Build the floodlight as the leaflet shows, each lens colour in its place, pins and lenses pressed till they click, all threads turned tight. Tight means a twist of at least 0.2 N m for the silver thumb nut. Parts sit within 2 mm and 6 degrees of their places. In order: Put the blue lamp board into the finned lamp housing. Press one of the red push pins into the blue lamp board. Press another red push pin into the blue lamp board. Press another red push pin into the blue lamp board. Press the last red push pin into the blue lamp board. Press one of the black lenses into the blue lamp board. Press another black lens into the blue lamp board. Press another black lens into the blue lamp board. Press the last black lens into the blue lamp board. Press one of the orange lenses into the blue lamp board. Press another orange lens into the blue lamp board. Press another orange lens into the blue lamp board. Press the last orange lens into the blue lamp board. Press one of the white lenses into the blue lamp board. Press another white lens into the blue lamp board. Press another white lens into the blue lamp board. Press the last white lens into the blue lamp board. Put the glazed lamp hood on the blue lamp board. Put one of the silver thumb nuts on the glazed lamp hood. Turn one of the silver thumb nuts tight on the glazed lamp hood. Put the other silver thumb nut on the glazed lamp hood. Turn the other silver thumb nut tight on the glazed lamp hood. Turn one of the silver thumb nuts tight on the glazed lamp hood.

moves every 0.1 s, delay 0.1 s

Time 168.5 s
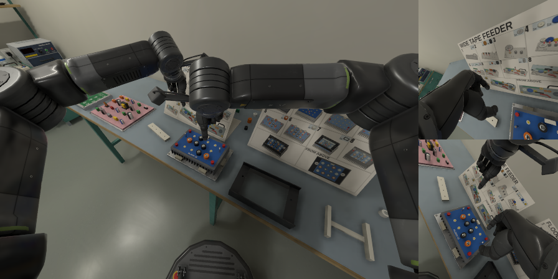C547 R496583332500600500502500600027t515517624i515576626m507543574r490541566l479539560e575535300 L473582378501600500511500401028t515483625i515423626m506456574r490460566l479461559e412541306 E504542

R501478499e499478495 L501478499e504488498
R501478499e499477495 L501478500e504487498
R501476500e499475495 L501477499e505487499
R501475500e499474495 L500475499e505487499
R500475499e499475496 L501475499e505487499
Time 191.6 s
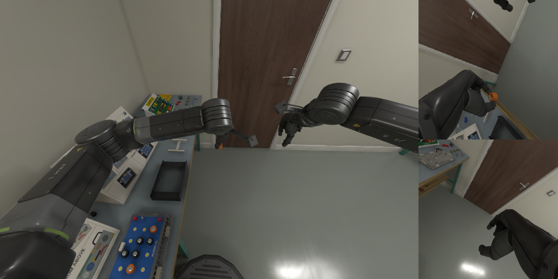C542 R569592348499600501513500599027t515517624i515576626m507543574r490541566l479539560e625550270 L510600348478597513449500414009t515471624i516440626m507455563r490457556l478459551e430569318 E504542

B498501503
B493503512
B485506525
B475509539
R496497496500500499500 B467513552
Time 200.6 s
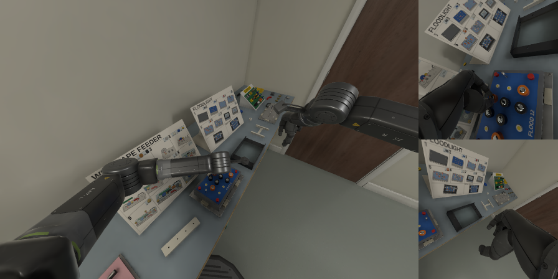C542 R569592348500600500513500599027t515517624i515576626m507543574r490541566l479539560e625550271 L506648351495600500514501401000t514462624i516444625m506457571r490459564l479461557e434598310 E504542

L498505499m500500497l501499498
L498500499m500500497r500500497l500500498
L499493499e499494502
L499487499m500500497r500499497l500500498
L499486499m500500497l500499498
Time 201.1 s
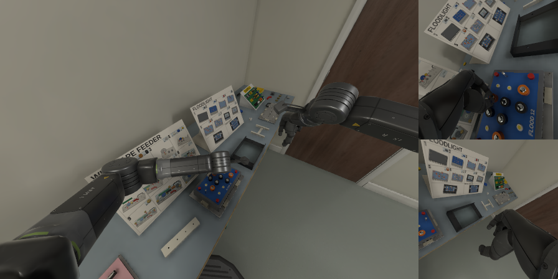C542 R569593348500600500513500599027t515517624i515576626m507543574r490541566l479539560e625550270 L506647350494600499514500401000t515460623i517446624m506456567r490459560l479460554e434597309 E504542

Li501506498m500500497r500499497l500499498
Lm500499497l500499498
Lt500505502i499494502m500500509r500501508l501501507
Lt500500501i499499500m500500509r500501508l501502507
Lt500501500i499498500m500500508
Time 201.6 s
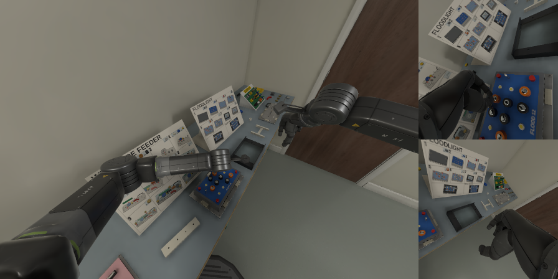C542 R569593348500600500513500599027t515517624i515576626m507543574r490541566l479539560e625550270 L506645350494600499514500401000t515460623i517445624m506457569r490460561l479460555e434596310 E504542

L499500498t500506500i499495500r500500502
Lt500514501i499488502m500500501r500500501l500500501
L499501499t500515501i499487501m500500501
L499502500r500500501
L499504499
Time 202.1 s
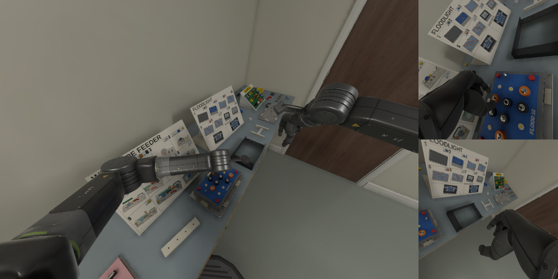C542 R569593348500600500513500599027t515517624i515576626m507543574r490541566l479539560e625550270 L506645350494600499514500401013t515473624i515434625m506456574r490460566l479461559e434596310 E504542

L499506499
L499507499
L499508499
L499507499
L499505499
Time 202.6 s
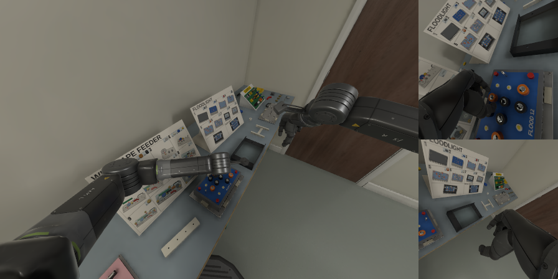C542 R569593348500600500513500599027t515517624i515576626m507543574r490541566l479539560e625550270 L506649350494600499514500401017t515476624i515431625m506456574r490460566l479461560e434598309 E504542

hold
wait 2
Lt500495500i500504500
hold
Lt500495500
Lt500496500i500504500
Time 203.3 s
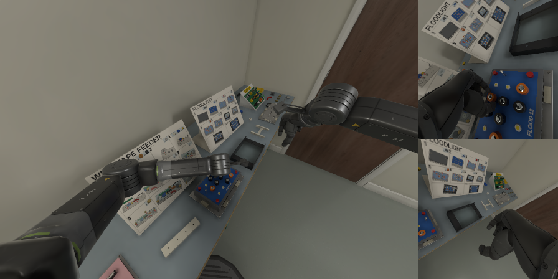C542 R569593348500600500513500599027t515517624i515576626m507543574r490541566l479539560e625550270 L506650350494600499514500401012t515472624i515434625m506456574r490460566l479461560e434598309 E504542

Lt500496500i500504500
Lt500501500i500504500
Lt500494498i500505498
Lt502481494i503517494m500500497r500500497l500499498
Lt503469488i505527488l501500497
Lt504467486i506530486m500500497r500500497l501500497
Lm500500497r500500497l501500497
Lm500500497r500500497
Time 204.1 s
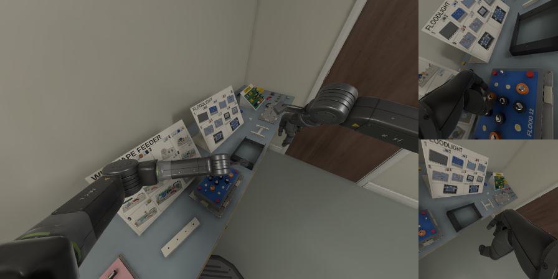C542 R569593348500600500513500599027t515517624i515576626m507543574r490541566l479539560e625550270 L506650350494600499514500401006t516468624i516438625m507456571r490460563l479461557e434598309 E504542

Lm500500497r500500497l500500498
Lm500500497r500500497l500500498
hold
Lt503469486m500500497r500499497l500499498
hold
Lm500500497
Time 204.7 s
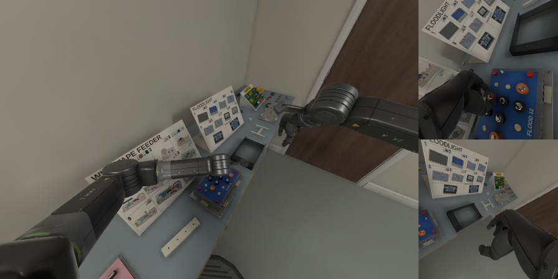C542 R569593348500600500513500599027t515517624i515576626m507543574r490541566l479539560e625550270 L506650350494600499514500401006t516468624i515438625m507456566r490459558l479460553e434598309 E504542

Lr499499499l500499499
L499497499
hold
Li506531485m500499499r500499499l500499499
L499497499
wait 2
L499498499t501483494i502516494
Lt500499500i499500500
L499497499t500501500i500499500
L499495500t500501500i500499500
L499492500t500502500i500499500
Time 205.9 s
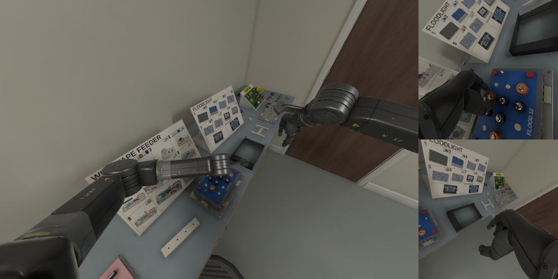C542 R569593348500600500513500599027t515517624i515576626m507543574r490541566l479539560e625550270 L506650350494600499514500401009t515469624i515436625m507455563r490458556l478458551e434598309 E504542

L499487499t500502500i500498500
L499479499t500509500i500491500m500501504r500500503l500502503
L498471499t500511500i500490500m500501506r500501503e497486507
L495462500500503500500m500500506r500502507l501502506e493480509
L491456500500506500500m499500506r500500504e488477508
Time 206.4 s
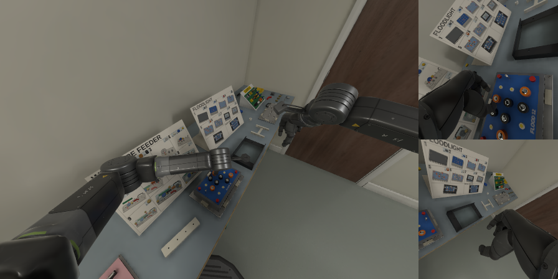C542 R569593348500600500513500599027t515517624i515576626m507543574r490541566l479539560e625550270 L506642350495600499514500401020t515477624i515428625m507456566r490458558l478460553e433595311 E504542

L484451501500510501500m499500505r500501503
L478451502500514502500m500501504r500500502l500500502
L474452503500518503500m500500502r500500502l500500502
L473455503500519502500m500500502r500500502
L472455503500519502500m500500501r500500502l500500501
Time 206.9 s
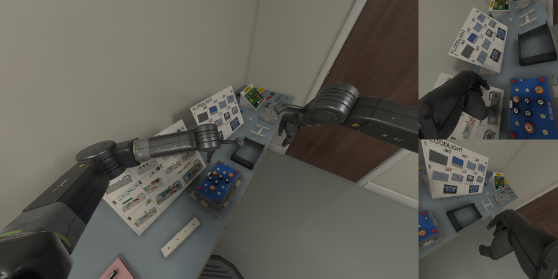C542 R568592348500600500513500599027t515517624i515576626m507543574r490541566l479539560e625550270 L498619351492600501494500400026t515482624i515425625m506456573r490459564l478461558e422582313 E504542

L472456502500519502500e467472493
L469458502500519503500
L463459501501519502500l501500501
L456464500501517501500
L451469498502514501500
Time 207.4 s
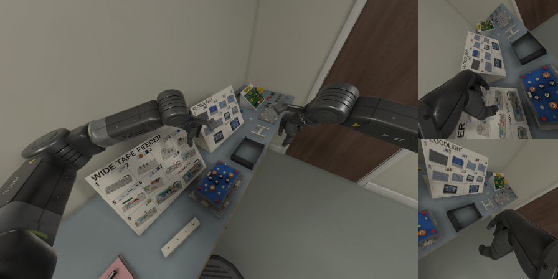C542 R569592348500600500513500599027t515517624i515576626m507543574r490541566l479539560e625550270 L482597353489599505461500408026t515482624i515425625m506456574r490459566l478461559e404570308 E504542

L447478497502511501500
L445484495501509501500r500501500
L444490494501506500500
L444493494501504500500
L444496494501504500500
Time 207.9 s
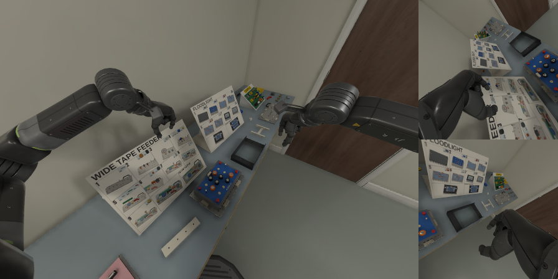C542 R569592348500600500513500599027t515517624i515576626m507543574r490541566l479539560e625550270 L456586352489599510444502417026t515482624i515425625m506456574r490460566l479461560e383566292 E504542

L444497493501504500500e469493453
L444499493502505500500
L446503492503506500500
L452510492503507500500
L459515492503508501500
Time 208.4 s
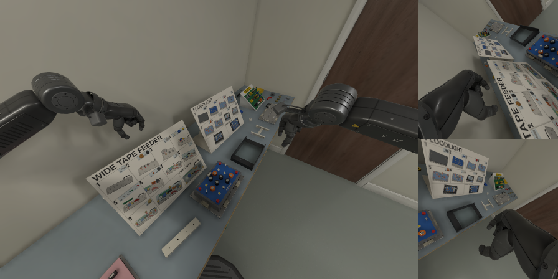C542 R569593348500600500513500599027t515517624i515576626m507543574r490541566l479539560e625550271 L428587349490599514438505422026t515482624i515425625m506456574r490460566l479461560e368564269 E504542

L465520492503509501500
L467525492504510501500
L469527492504511501500
L470526492504511501500
L474522493504510500500
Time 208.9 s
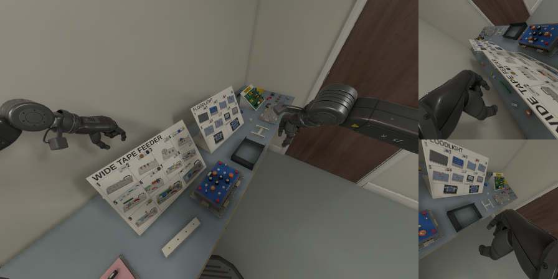C542 R569593348500600500513500599027t515517624i515576626m507543574r490541566l479539560e625550271 L409598346492597521426509434026t515482624i515425625m506456574r490460566l479461560e363560251 E504542

L478518495503508500500
L488510497
hold
hold
hold
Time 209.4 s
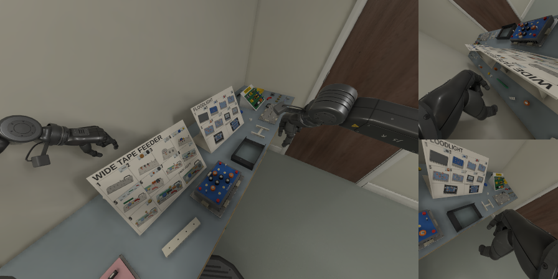C542 R569593348500600500513500599027t515517624i515576626m507543574r490541566l479539560e626550271 L400605344495596526419511442026t515482624i515425625m506456574r490460566l479461560e363558245 E504542

hold
hold
L503499500
hold
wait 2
L499512498501502501500
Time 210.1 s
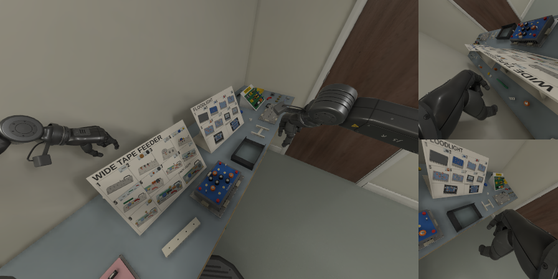C542 R569593348500600500513500599027t515517624i515576626m507543574r490541566l479539560e625550271 L401605344495596526419511442026t515482624i515425625m506456574r490460566l479461560e363558246 E504542

L496526497502503502500
L494536496502503502500
L493537496502503501500
L493538495502504501500
L493539495502504502500
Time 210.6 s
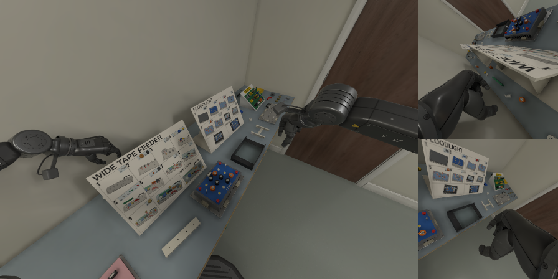C542 R569593348500600500513500599027t515517624i515576626m507543574r490541566l479539560e625550271 L398618343494596529416511446026t515482624i515425625m506456574r490460566l479461560e363558245 E504542

L494540495502504502500
L494539496503504502500
L496538498502503501500
L498536500500502501500
L505533504497500499500
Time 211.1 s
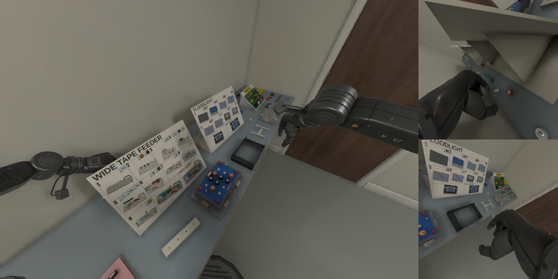C542 R569593348500600500513500599027t515517624i515576626m507543574r490541566l479539560e626550271 L395639341494594533413511452026t515482624i515425625m506456574r490460566l479461560e363562248 E504542

L510529508495498498500
L514524512493496497500
L516522513492496497500
L515520512493496497500
L513517510494496497500e507512519
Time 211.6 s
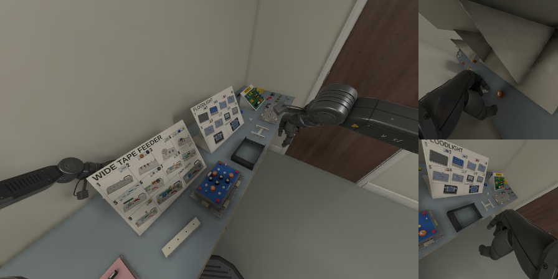C542 R569593348500600500513500599027t515517624i515576626m507543574r490541566l479539560e626550271 L400654345497597523415509449026t515482624i515425625m506456574r490460566l479461560e366572258 E504542

L508510505
L504502502499499499500
hold
hold
hold
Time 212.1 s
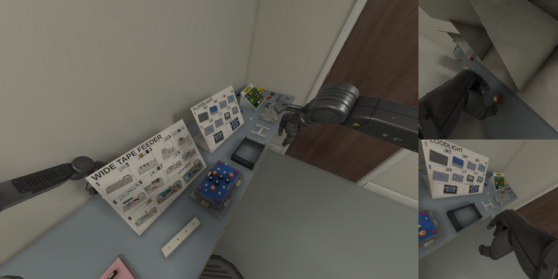C542 R569592348500600500513500599027t515517624i515576626m507543574r490541566l479539560e625550270 L403658348499598518417509445026t515482624i515425625m506456574r490460566l479461560e368574263 E504542

hold
hold
L499498499
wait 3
L500504500t500497500i500502500
L500509500t500495500i500504500
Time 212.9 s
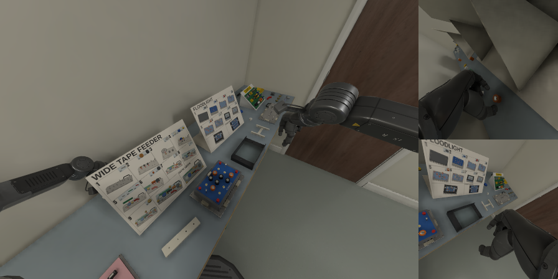C542 R569592348500600500513500599027t515517624i515576626m507543574r490541566l479539560e625550271 L403658348499598518417509445026t515482624i515425625m506456574r490460566l479461560e367574263 E504542

L501511500i500504500
L501510499t500496500i500504500
L501507499t500496500i500504500
L501504499t500496500i500504500
Lt500496500i500504500
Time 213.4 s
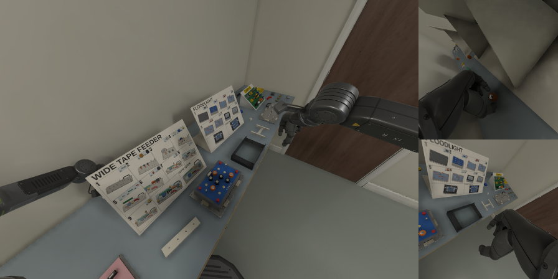C542 R569592348500600500513500599027t515517624i515576626m507543574r490541566l479539560e625550270 L403663348499598518417509445018t515476624i515430625m506456574r490460566l479461560e369577264 E504542

Lt500496500i500504500
Lt500496500i500505500
Lt500496500i500505500
L500499500t499496500i500505500
Lt500498499i500502499
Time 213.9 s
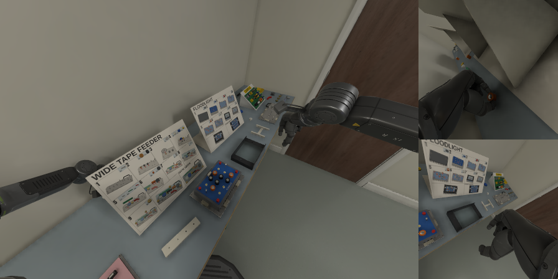C542 R569592348500600500513500599027t515517624i515576626m507543574r490541566l479539560e625550270 L403664348499598518417509445010t516471625i515436626m506456574r490460566l479461560e369577264 E504542

L501497500t500494498i500506498m500500499r500500499l500500499
L501495499t501490497i501510497m500500497r500500497l500500497
L500491499t501489497
L500489499t501489497i501510497m500500497r500500497l501500497
L501491499t501488497m500500497r500500497l501499497
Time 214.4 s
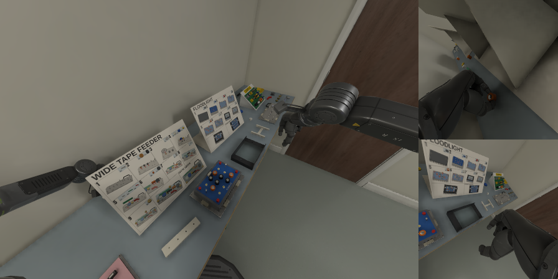C542 R569592348500600500513500599027t515517624i515576626m507543574r490541566l479539560e625550270 L403662348499598518417509445008t515470624i515438625m506456572r490460563l479461557e368577264 E504542

Li502510497m500500497
Lm500500497r500500497l500500498
Lm500500497r500500497l500500498
hold
L497493497502501501500t502489497m500500497r500499498l500499498
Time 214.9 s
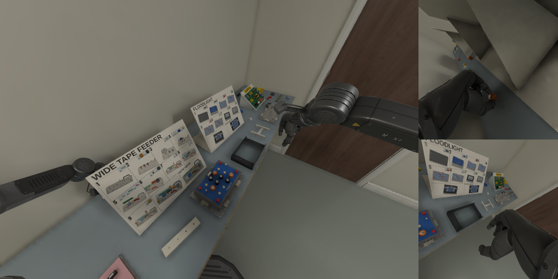C542 R569592348500600500513500599027t515517624i515576626m507543574r490541566l479539560e625550271 L403660348499598518417509445007t515469624i516438625m507456567r490460559l479460554e368576263 E504542

L493484493504502502500
L488477489506504503500m500500497
L486473486507504504500m500499498r499499499l500499499
L486472486508504504500
L488471487507504503500
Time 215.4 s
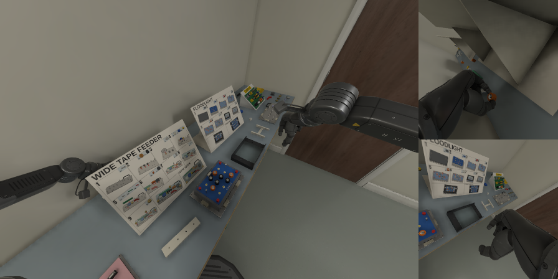C542 R569592348500600500513500599027t515517624i515576626m507543574r490541566l479539560e625550270 L398652345496597525414510449008t515469624i516438625m507456563r490459557l478459552e365570257 E504542

L492469491505502502500r500498499
L498464496
L503460500500498500500
L506459502499497499500
L507459503498496498500
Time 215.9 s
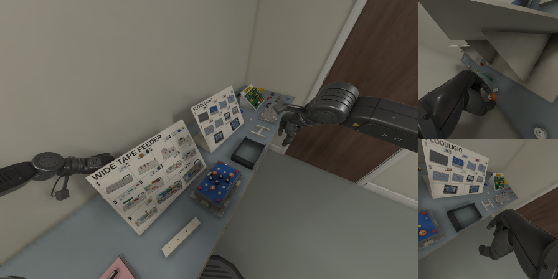C542 R569592348500600500513500599027t515517624i515576626m507543574r490541566l479539560e626550271 L395636341494594532413510452008t515469624i516438625m507455563r490457556l478458551e363561247 E504542

L508459504497496498500
L508459504497496498500
L508459503498496499500
L511459504498496499500
L515461504497495499500
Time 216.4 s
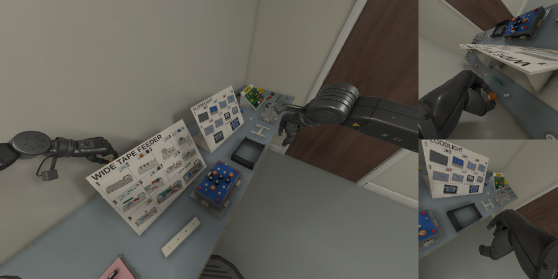C542 R569592348500600500513500599027t515517624i515576626m507543574r490541566l479539560e625550271 L399615343494596528417511446008t515469624i516438625m507455563r490457556l478458551e363558245 E504542

L520463506497493498500
L525465507497491499500
L529468507496490499500
L531469507496489499500
L533471507496489499500e505507530
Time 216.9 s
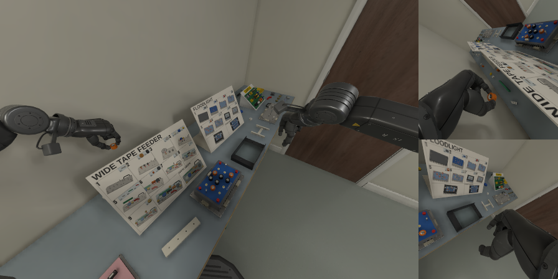C542 R569592348500600500513500599027t515517624i515576626m507543574r490541566l479539560e625550271 L409597346493597522425509435008t515469624i516438625m507455563r490457556l478458551e363560251 E504542

L536473506496489499500
L540478505496490499500
L545485503497491499500
L550491502498492500500
L555498499499493500500
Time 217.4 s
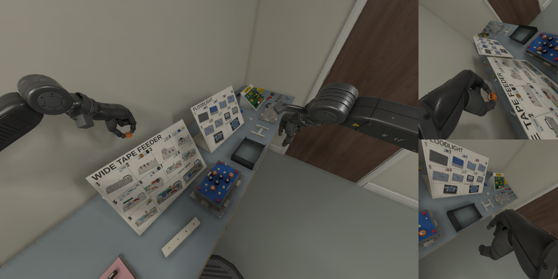C542 R569592348500600500513500599027t515517624i515576626m507543574r490541566l479539560e625550271 L428586349491599514438505422008t515469624i516438625m507455563r490457556l478458551e368564268 E504542

L558502498500494500500
L558504497500495500500e529502543
L558505497500495500500
L557507497500494500500
L556511496500492500500
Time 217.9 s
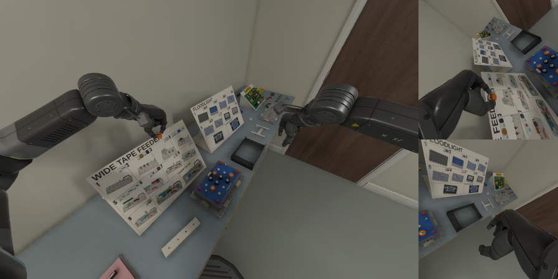C542 R569593348500600500513500599027t515517624i515576626m507543574r490541566l479539560e625550270 L456587348489599512447504416008t515469624i516438625m507455563r490457556l478458551e381567290 E504542

L555515493500490500500
L551522491500489499500t503489497i501510497
L548528489501487499500
L544534488501484500500e547516524
L539537487501483500500e547518519
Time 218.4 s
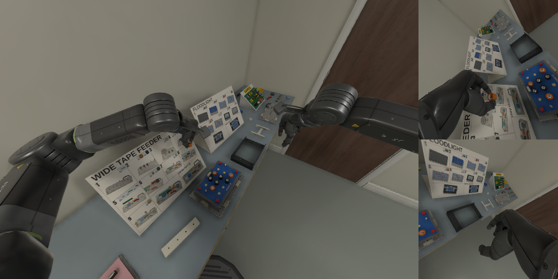C542 R569593348500600500513500599027t515517624i515576626m507543574r490541566l479539560e625550270 L483597345487599510462504407008t517469624i516438625m507455563r490457556l478458551e404572308 E504542

L536541486501482499500e548522514
L534543485502482499500
L533544484502481500500e549521507
L533544484502481500500e550508507
L530542486502482500500t500489497e548497506
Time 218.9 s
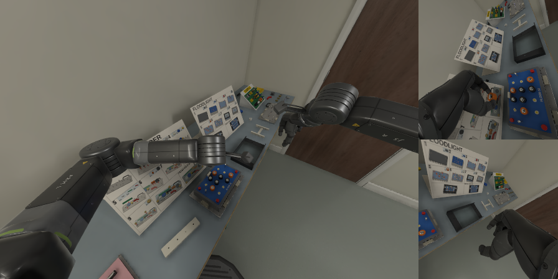C542 R569592348500600500513500599027t515517624i515576626m507543574r490541566l479539560e625550270 L502618338485599507493506400008t517469624i516438625m507455563r490457556l478458551e429583315 E504542

L527542488502484500500e545502502
L522539490501487499500e537513496
L514536492500491499500e525519493
L507531495
L502527498500498500500
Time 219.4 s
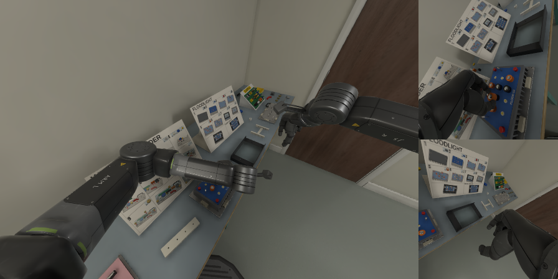C542 R568593348500600500513500599027t515517624i515576626m507543574r490541566l479539560e624550270 L514639332483598506519509402008t516469624i516438625m507455563r490457556l478458551e449587315 E504542

L500520499
hold
L499502499
hold
L499499499
